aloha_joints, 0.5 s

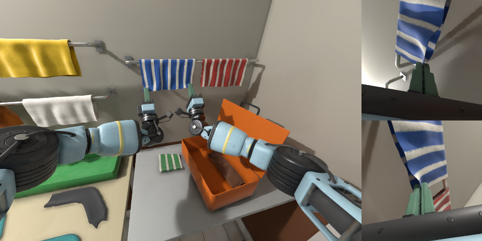R joints 105 15 -84 58 -69 -54 47, 783 -100 1210, 73 11 67, -66 -11 74, 2. L joints 123 9 -120 66 -29 -86 35, 748 102 1203, 73 13 67, 65 12 -75, 2. Torso joints 414. Base. Head -5 29. Camera 201 -8 1348, 87 -7 -48, -8 -100 0
[2.153, 0.163, -2.095, 1.159, -0.513, -1.500, 0.619, 0.02, 1.839, 0.261, -1.460, 1.015, -1.210, -0.948, 0.813, 0.02, 0.414, 0.000, 0.000, 0.000, -0.080, 0.500]

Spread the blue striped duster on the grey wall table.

[2.183, 0.217, -2.064, 1.334, -0.444, -1.537, 0.536, 0.00, 1.814, 0.357, -1.429, 1.225, -1.064, -0.916, 0.622, 0.01, 0.414, 0.000, 0.000, 0.000, -0.080, 0.499]
